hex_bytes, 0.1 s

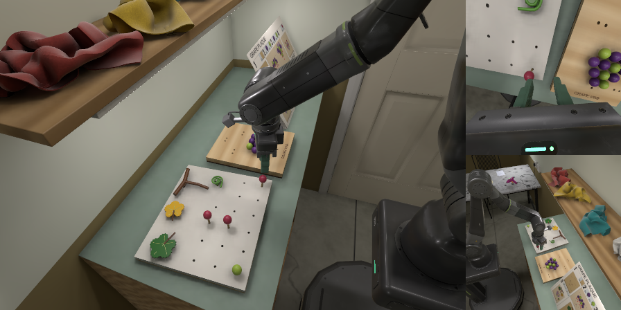R 54 493 483, 0 100 1, 0 -1 100, 36. Base. Camera 583, -4 69 72, 100 6 0

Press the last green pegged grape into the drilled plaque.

8466DC7F480A808856AC3800800800
